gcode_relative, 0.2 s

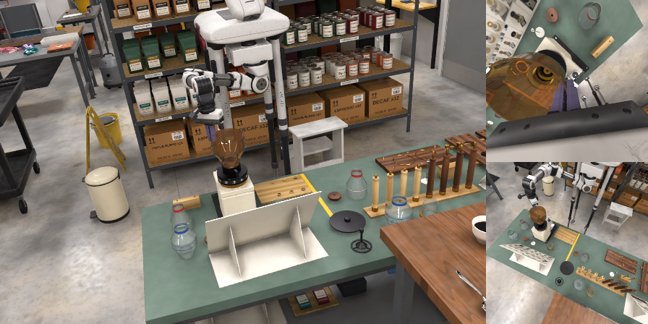R 716 -313 376, -1 0 -100, -57 -82 1, 4. Base. Camera 2299 -463 1117, -87 14 -48, 23 97 -12

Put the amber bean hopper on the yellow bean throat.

G91 G1 X-0.4 Y-0.8 Z-6.6 A0.2 B-0.1 C0.0 S0.2
